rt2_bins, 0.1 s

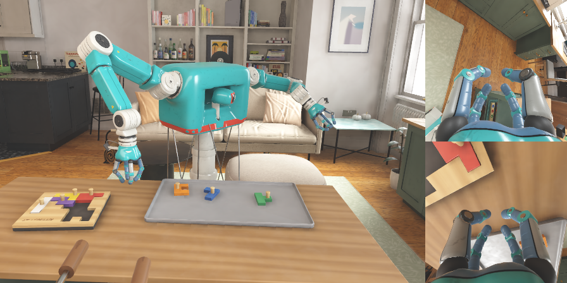R 224 -571 81, -1 -2 -100, 35 94 -2, 29, tips 0 -21 124, 21 0 123, 0 21 123, -21 0 123. L 497 371 178, 75 16 -65, 60 27 76, 30, tips 0 22 123, 22 0 123, 0 -21 123, -21 0 123. Base. Camera 1205 -1142 533, -68 68 -27, 71 71 2

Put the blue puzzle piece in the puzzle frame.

0 143 146 127 128 128 133 196 128 128 128 128 128 128 128 128 128 128 128 128 128 128 128 128 128 128 195 128 128 128 128 128 128 128 128 128 128 128 128 128 128 128
